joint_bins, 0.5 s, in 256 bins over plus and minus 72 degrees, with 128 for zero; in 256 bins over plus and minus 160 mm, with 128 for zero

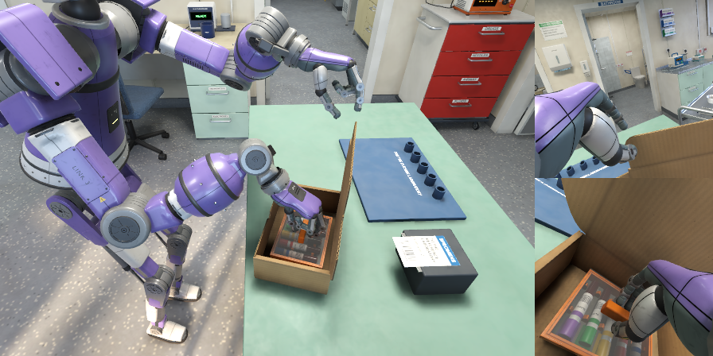R joints 44 14 -24 100 -2 -85 34, 557 -153 50, 5 -6 -100, 98 -19 6, 24, tips 14 27 125, 24 66 125, 7 67 125, -10 40 66. L joints 81 9 -46 98 15 -79 63, 617 -63 323, 40 -38 -83, -91 -8 -40, 14, tips 15 -26 124, 15 -67 126, 6 -43 75, -10 -40 66. Torso joints 481. Base. Camera 550 -648 626, -12 75 -65, 99 16 0

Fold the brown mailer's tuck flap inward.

125 138 139 158 139 115 120 74 129 126 128 128 130 128 128 129 128 128 128 128 124 124 124 118 121 139 129 24 128 125 128 128 132 128 128 128 128 128 128 128 128 128 128 128
